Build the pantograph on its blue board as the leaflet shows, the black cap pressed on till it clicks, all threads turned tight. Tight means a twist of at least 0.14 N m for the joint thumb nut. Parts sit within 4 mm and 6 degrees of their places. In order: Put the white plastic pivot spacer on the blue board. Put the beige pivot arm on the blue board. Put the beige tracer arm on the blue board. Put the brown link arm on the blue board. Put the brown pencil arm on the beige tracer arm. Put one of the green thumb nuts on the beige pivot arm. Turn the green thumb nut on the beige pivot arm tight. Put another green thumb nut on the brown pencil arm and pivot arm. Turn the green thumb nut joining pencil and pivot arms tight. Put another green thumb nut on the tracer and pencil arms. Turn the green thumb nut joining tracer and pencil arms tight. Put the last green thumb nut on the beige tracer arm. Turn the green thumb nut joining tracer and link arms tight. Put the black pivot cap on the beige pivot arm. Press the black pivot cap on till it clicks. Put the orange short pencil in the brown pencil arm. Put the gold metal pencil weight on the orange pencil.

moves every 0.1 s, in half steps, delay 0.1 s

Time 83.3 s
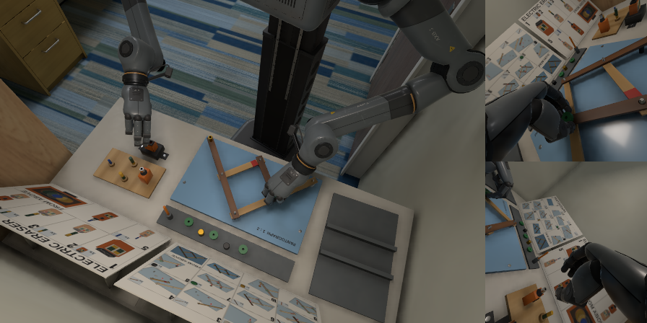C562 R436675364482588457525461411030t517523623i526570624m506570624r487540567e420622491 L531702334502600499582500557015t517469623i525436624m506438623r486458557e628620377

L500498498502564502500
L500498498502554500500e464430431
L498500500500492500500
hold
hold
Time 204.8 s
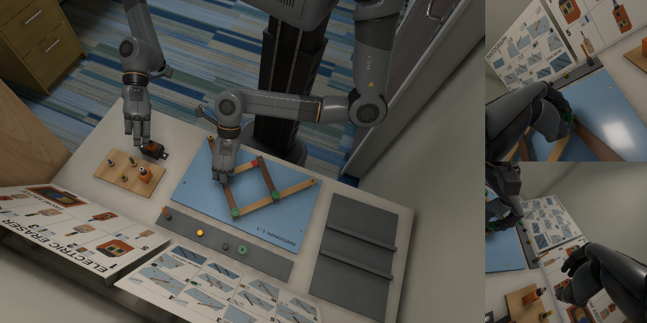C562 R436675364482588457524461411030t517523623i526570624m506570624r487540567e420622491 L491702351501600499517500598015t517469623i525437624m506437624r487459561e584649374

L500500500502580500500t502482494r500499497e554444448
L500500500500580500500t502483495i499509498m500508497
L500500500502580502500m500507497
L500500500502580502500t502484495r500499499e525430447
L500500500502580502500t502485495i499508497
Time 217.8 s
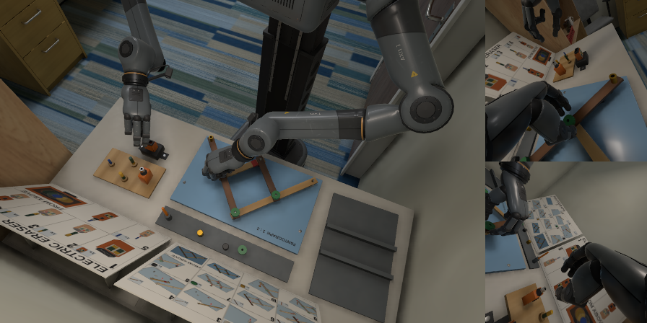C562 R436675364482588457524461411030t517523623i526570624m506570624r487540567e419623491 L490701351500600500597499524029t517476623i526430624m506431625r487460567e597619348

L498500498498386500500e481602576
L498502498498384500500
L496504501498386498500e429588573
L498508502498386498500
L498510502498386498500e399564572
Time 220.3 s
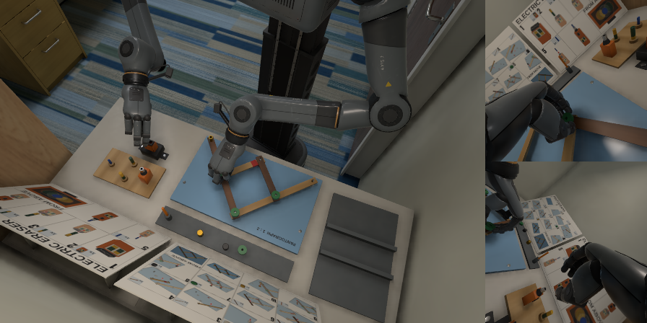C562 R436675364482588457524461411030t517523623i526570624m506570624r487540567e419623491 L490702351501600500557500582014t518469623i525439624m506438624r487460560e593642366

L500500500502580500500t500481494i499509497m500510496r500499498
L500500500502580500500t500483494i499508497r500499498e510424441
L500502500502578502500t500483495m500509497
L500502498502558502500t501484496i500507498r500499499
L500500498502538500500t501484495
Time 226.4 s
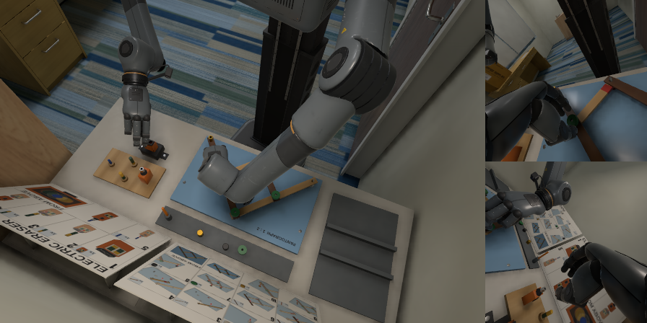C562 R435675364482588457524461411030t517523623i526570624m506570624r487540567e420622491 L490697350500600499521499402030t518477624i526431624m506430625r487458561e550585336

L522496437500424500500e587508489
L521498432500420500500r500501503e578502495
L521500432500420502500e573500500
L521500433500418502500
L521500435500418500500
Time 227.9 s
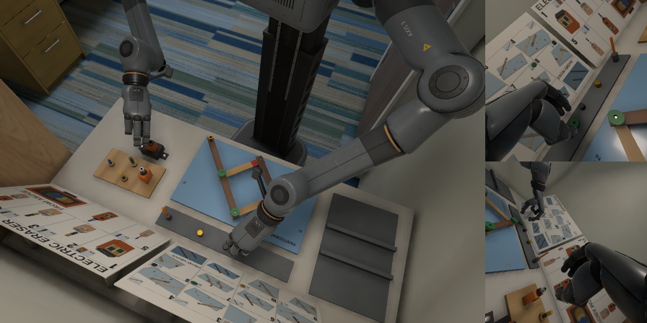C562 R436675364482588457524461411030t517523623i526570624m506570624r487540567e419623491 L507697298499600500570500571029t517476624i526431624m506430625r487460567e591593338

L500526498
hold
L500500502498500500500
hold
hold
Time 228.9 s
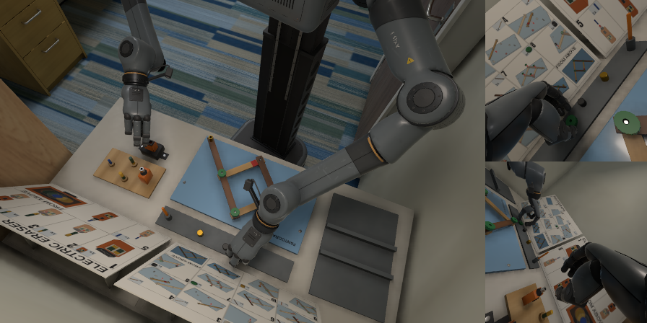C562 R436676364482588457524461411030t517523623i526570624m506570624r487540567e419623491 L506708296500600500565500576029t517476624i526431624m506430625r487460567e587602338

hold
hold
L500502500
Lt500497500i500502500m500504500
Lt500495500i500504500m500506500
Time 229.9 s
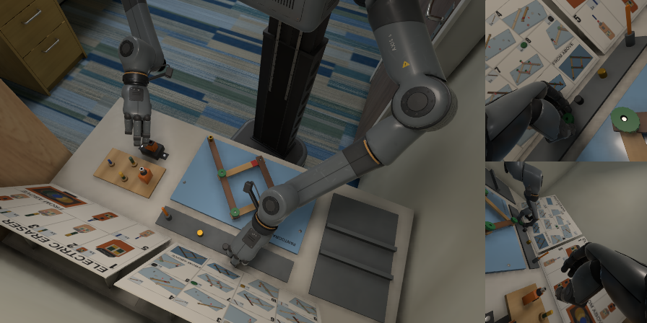C562 R436675364482588457524461411030t517523623i526570624m506570624r487540567e419623491 L506710296500600500565500576019t517473624i525436624m506438625r487460567e586605339

Lt500496499i500501500m500502499
Lt501489497i500503498m500505497r500500499
Lt501483496i500506498m500509497r500500497
L502498500t502479494i499508497m500510496
L500476498r500500497e503476495
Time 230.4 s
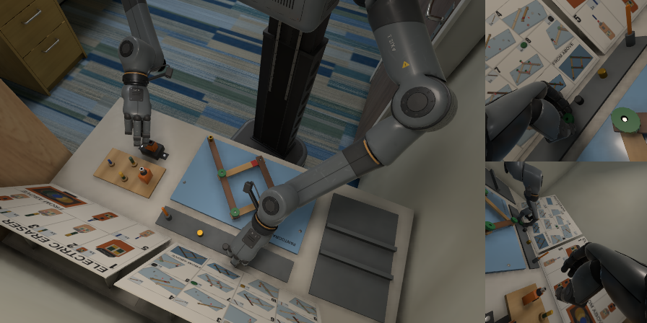C562 R436675364482588457524461411030t517523623i526570624m506570624r487540567e419623491 L506710296500600500565500576016t517472624i525438624m506439625r487460565e586605339

L500452502500498500500t501482494r500500497e507456491
L504432526500486500500r500500497e524448496
L512432557500474500500r500500497e535452502
L517452584500462500500e532476507
L520480604500452500500t501483495r500499497e517506507
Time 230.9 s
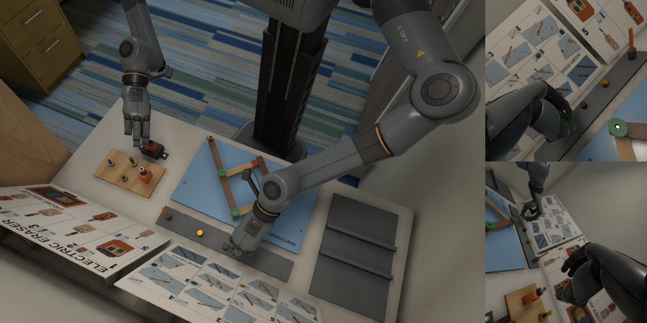C562 R436676364482588457524461411030t517523623i526570624m506570624r487540567e419623491 L507698301499600500557500582015t517470623i525438624m506439625r487460560e591595338

L521494612500446500500e505522505
L521500612500446498500e494532503
L522502614500446498500r500499499e484544503
L522502616500446498500e474552502
L522500616502446498500e466560506
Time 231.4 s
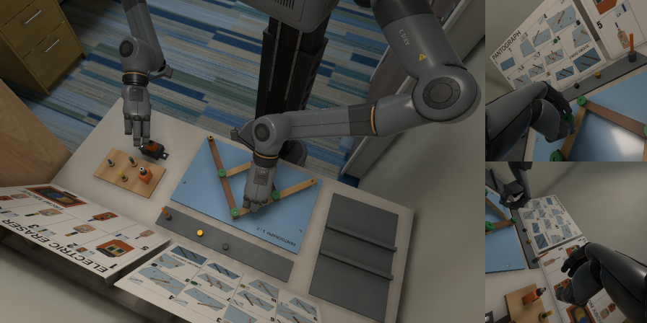C562 R436675364482588457524461411030t517523623i526570624m506570624r487540567e419623491 L513695330499600499513501599015t517470623i525438624m506439625r487459557e593600340

L522500614502446498500e464568512
L520502604500450498500e465572518
L516504591500456498500e469568522
L512510567500468500500e475554521
L508514545500480500500
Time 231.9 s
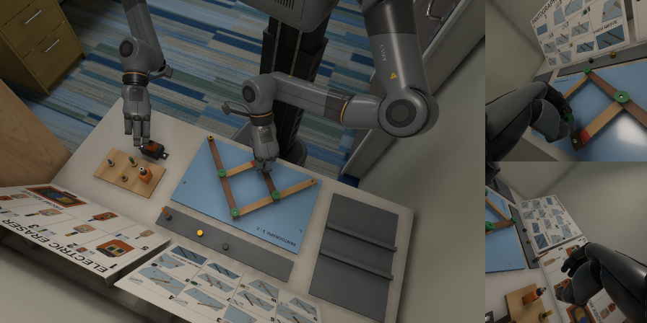C562 R436675364482588457524461411030t517523623i526570624m506570624r487540567e419623491 L518695359499600499467500594015t517470623i525438624m506439625r487458557e585617343

L504512524502490498500
hold
hold
hold
hold
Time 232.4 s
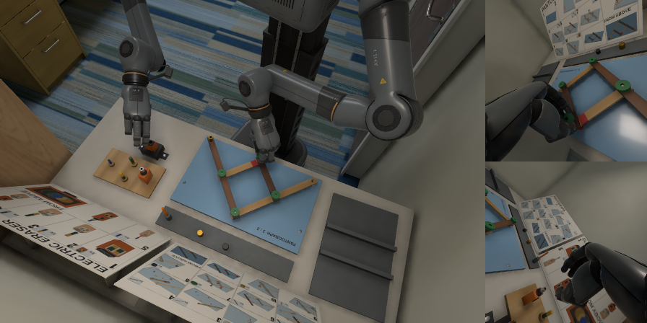C562 R436675364482588457524461411030t517523623i526570624m506570624r487540567e419623491 L519697365500600500458500591015t517470623i525438624m506439625r487458557e583622345

L502502500
L502506500
L500510500
L500512500
L500512500
L500510500
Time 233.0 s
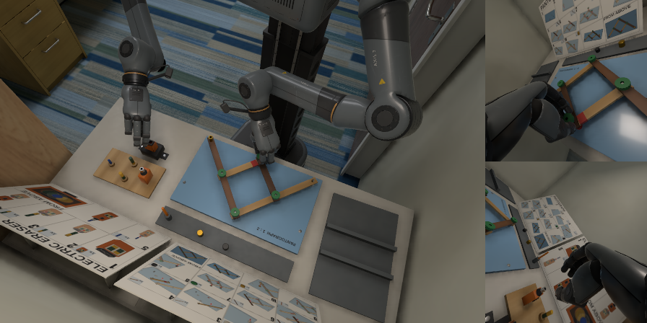C562 R436675364482588457524461411030t517523623i526570624m506570624r487540567e419623491 L520700364500600500458500591015t517470623i525438624m506439625r487458557e582623346

L500510500
L500508500
L500504500
hold
L500500500
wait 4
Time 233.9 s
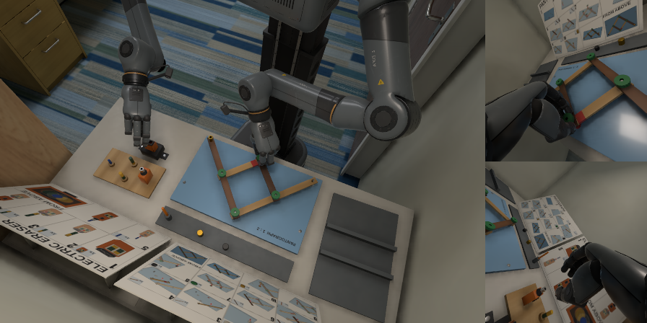C562 R436675364482588457524461411030t517523623i526570624m506570624r487540567e419623491 L520701364500600500458500591015t517470623i525438624m506439625r487458557e582624346

hold
L500498500500512500500
L498498500500524500500
L498498500500538502500
L500500502500550502500
L500500500500562500500e515454481
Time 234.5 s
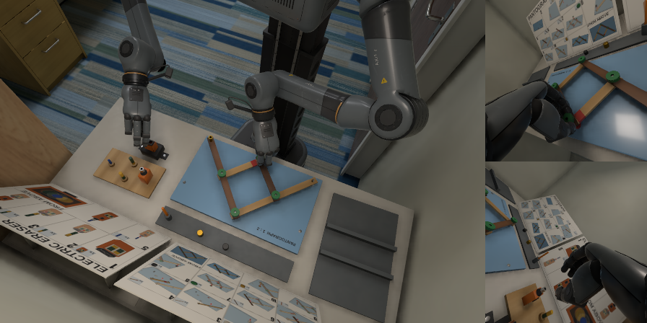C562 R436675364482588457524461411030t517523623i526570624m506570624r487540567e419623491 L519701364500600500479500598015t517470623i525438624m506439625r487458557e584621345

L500500502500572500500
L500500502500576502500e525438481
L500500500502576502500
L500500500502576500500
L500500502500578500500e545450502
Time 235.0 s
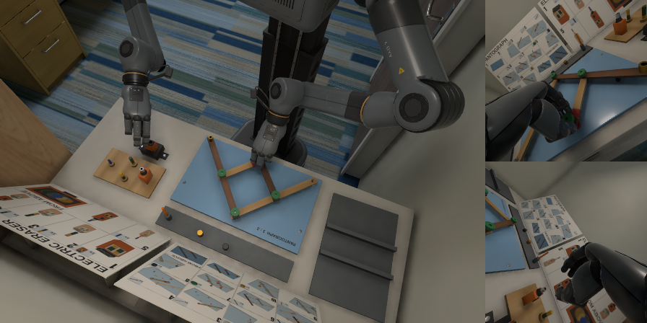C562 R436675364482588457524461411030t517523623i526570624m506570624r487540567e420623491 L519701365500600499545501589015t517470624i525438624m506439625r487458557e590607340

L500500502502578502500
L500500500502576502500e549458512
L500500500502576502500
L502500500502578502500
L500500500502578500500
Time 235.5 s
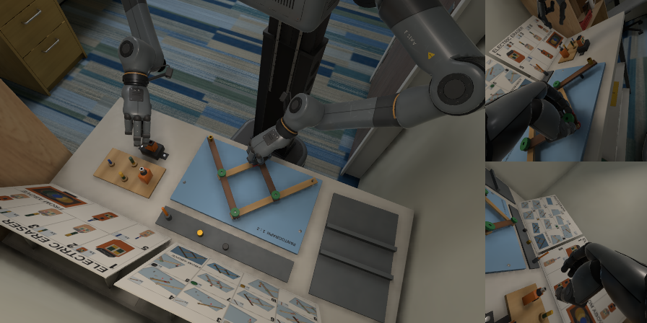C562 R436675364482588457524461411030t517523623i526570624m506570624r487540567e420623491 L519701365499600499593501536015t517470624i525438624m506439625r487458557e600595342

L500500498502572500500
L500498498502554500500
L500498498502536500500
L500500500502526502500
L500500500500524502500
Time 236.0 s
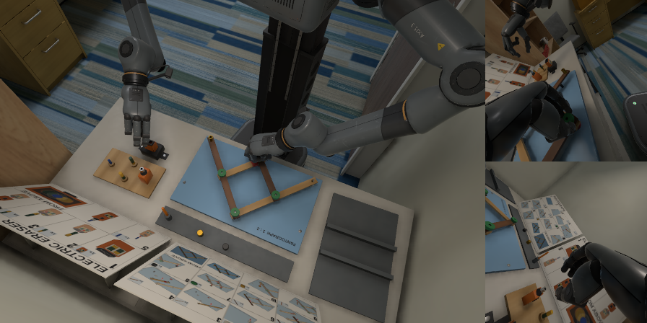C562 R436675364482588457524461411030t517523623i526570624m506570624r487540567e420623491 L520701365500600500599500484015t517470624i525438624m506439625r487458557e602590342

L502500500500524500500
L500500500502526500500
L500498500502526500500
L500498500500524500500e502508502
L500500500500524500500
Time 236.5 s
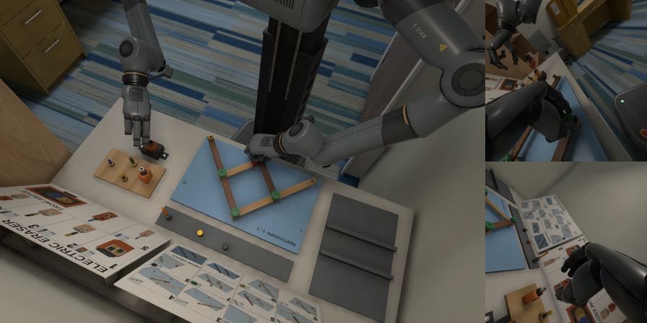C562 R436676364482588457524461411030t517523623i526570624m506570624r487540567e420623491 L520701365499600500592500462015t517470624i525438624m506439625r487458557e604593343

L500500500500526500500
L500500500500526500500
L500500500500528500500
L500500500500548500500
L500498500500566500500
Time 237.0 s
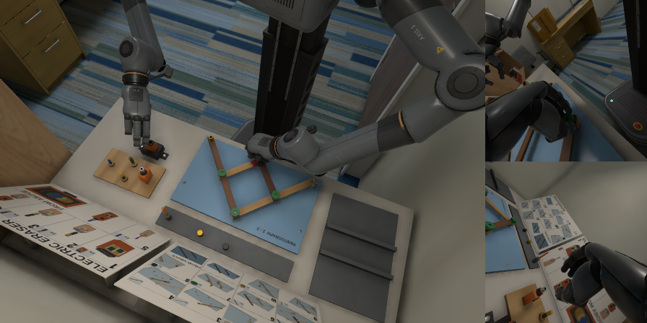C562 R436675364482588457524461411030t517523623i526570624m506570624r487540567e419623491 L520701365499600500579500438015t517470624i525438624m506439625r487458557e602595343

L500500500500576498500
L500500498500578498500
L502500498502576500500
L500498500502576500500
L500498500500578500500
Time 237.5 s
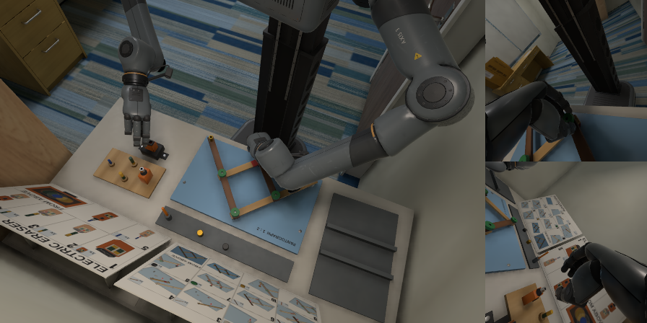C562 R436676364482588457524461411030t517523623i526570624m506570624r487540567e419623491 L520701364499600500520501402015t517470624i525438624m506439625r487458557e590598338

L500500500498578498500
L500500500500576498500
L500500500500572498500
L500500500500544500500t500483495i499509497r500499499
L500500500500514500500
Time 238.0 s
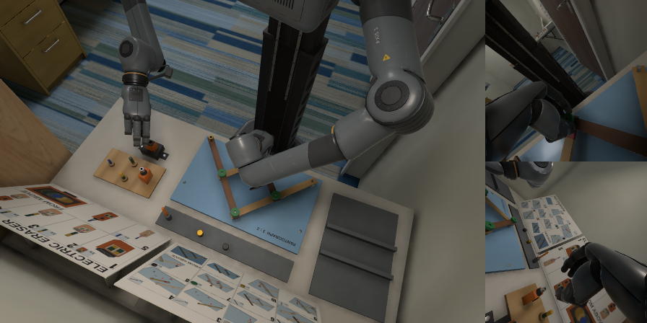C562 R435676364482588457524461411030t517523623i526570624m506570624r487540567e419623491 L520701365500600500453500412015t517470624i525438624m506439625r487458557e572600335

hold
hold
Lt500484495i499508497
L498500500498498500500t500492498i500504499m500505498
L498502500498496500500t501500500i500499500m500500501
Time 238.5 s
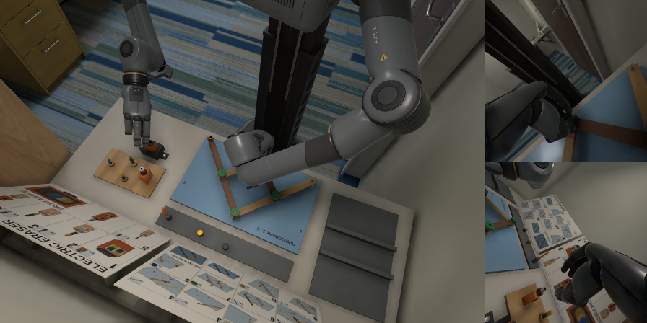C562 R436675364482588457524461411030t517523623i526570624m506570624r487540567e419623491 L520701365500600500451500413015t517470624i525438624m506439625r486457556e570600335

L500500500500492500500t500501500m500499500
L500498500500484500500t500501500i500499500m500498500
L500494500500464500500t500502500i500498500m500498499
L500492500500442500500t500503500i500497500m500497500
L500492502500418500500t500505500i501494500m500493500r500502504e570490508
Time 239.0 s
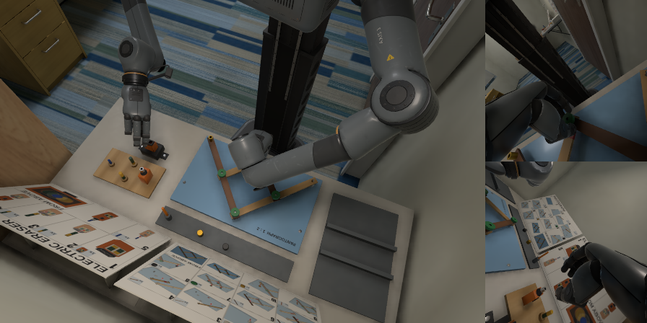C562 R435676364482588457524461411030t517523623i526570624m506570624r487540567e420623491 L519701364500600500471500404021t517473624i525435624m506436625r486457556e574600335

L503496504500398500500t500503500i500496500m500494500r500501505e588486515
L502498502500390502500t500501500r500501505
L500500500500388502500r500501506
L500500500500388500500r500501505
L500500502500388500500r500501504
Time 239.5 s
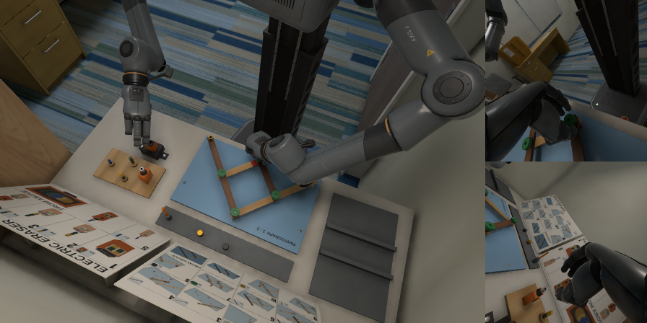C562 R436675364482588457524461411030t517523623i526570624m506570624r487540567e419623491 L520700364500600500562500421030t517477624i526431624m506430625r487459564e596596340

L500500502498396502500r500500502
L496498503498402502500
L494498503500402502500e471468483
L494498499500394502500e493506497
L504504499498390498500
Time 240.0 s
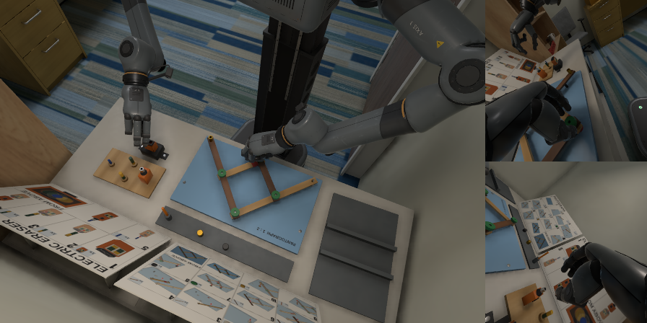C562 R436676364482588457524461411030t517523623i526570624m506570624r487540567e419623491 L519700365499600501600501506030t517477624i526431624m506430625r487460567e600588341

L507502503498390498500t500499500
L505500503498388498500e474576500
L500500502498388498500
L498504500498388498500e450592506
L498506502498388498500
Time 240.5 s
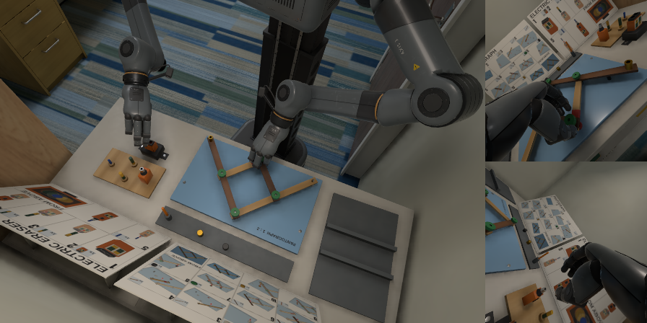C562 R436675364482588457524461411030t517523623i526570624m506570624r487540567e419623491 L520700364499600500545500589029t517476624i526431624m506430625r487460567e597604342

L498506502498390498500e450596527
L500508502500388498500
L498506502500416498500e469566530
L498502502500462498500
L498500500
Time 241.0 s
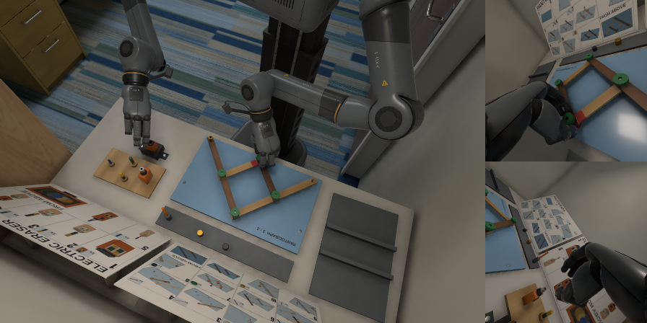C562 R436675364482588457524461411030t517523623i526570624m506570624r487540567e419623491 L520701365499600500459500591029t517476624i526431624m506430625r487460567e586626349

hold
Lt500499500m500501500
Lt500494500i500504500m500506500
L500500500500502500500
L500500500500504500500t500495500i500504500m500506500
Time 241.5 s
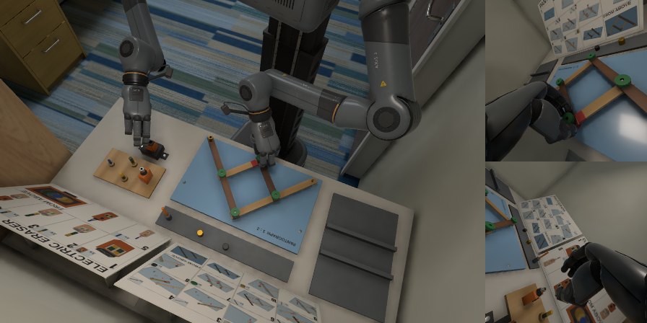C562 R436675364482588457524461411030t517523623i526570624m506570624r487540567e419623491 L520702365500600500458500591023t517473624i525433625m506433625r487460567e585627349

L500500500t500496500i500505500m500504500
L500500500500504500500t500495499i500502500m500503499
L500500500500506500500t501487496i500504498m500505497r500500497
L500500500500516500500t502482493i500507497m500507496
L500500500500528500500t501485495i500507498r500500497
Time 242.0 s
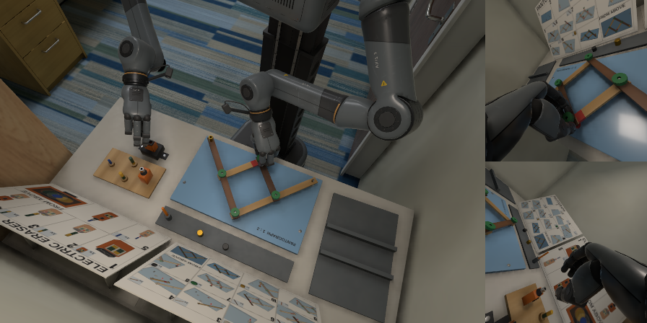C562 R436675364482588457524461411030t517523623i526570624m506570624r487540567e419623491 L520702365500600500463500593016t517469624i525435624m506437625r487460565e586626349

L500500500500546500500t502483495i499510498m500509497r500500497
L500500500500566500500t502481494m500510496r500500497e518450477
L500500500500576502500t502479493i499511497r500500497
L500500500500578502500m500510496r500500497e529434479
L500500500500580500500t502480493i499510497
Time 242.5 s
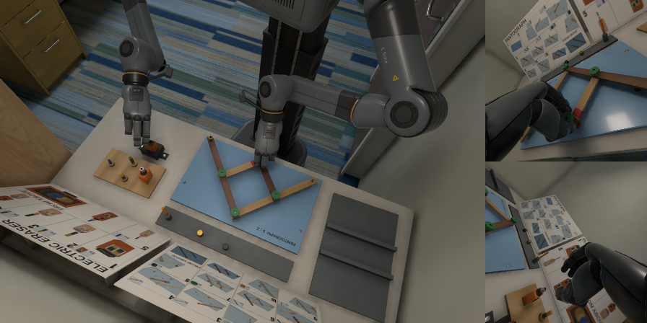C562 R436675364482588457524461411030t517523623i526570624m506570624r487540567e419623491 L520702365500600499516501599015t517468623i525436625m506438624r487460560e590617344

L498500500502580500500t501481494i499509497m500509497r500499498
L498500500502580502500t501482494m500508497r500499498e531434493
L500500500502580502500
L500500498502580500500t501483495i499507498m500507497r500499499
L498500500502580500500t501484495
